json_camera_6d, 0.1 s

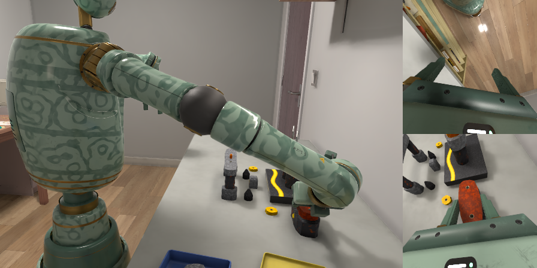R 274 180 732, 7 42 90, 99 6 -11, 48. L -223 -113 1301, -2 96 26, -67 -21 71, 110. Base. Camera 422, 2 -96 -26
{"right": {"position": [0.274, 0.180, 0.732], "rotation": [0.101, -0.905, 0.412, 0.992, 0.062, -0.107], "gripper": 0.048}, "left": {"position": [-0.223, -0.113, 1.301], "rotation": [-0.742, 0.163, -0.650, -0.670, -0.207, 0.713], "gripper": 0.110}, "base": [0.000, 0.000, 0.000]}

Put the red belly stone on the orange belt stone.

{"right": {"position": [0.274, 0.150, 0.725], "rotation": [0.100, -0.906, 0.412, 0.992, 0.061, -0.106], "gripper": 0.043}, "left": {"position": [-0.224, -0.113, 1.301], "rotation": [-0.742, 0.164, -0.650, -0.670, -0.207, 0.713], "gripper": 0.110}, "base": [0.000, 0.000, 0.000]}
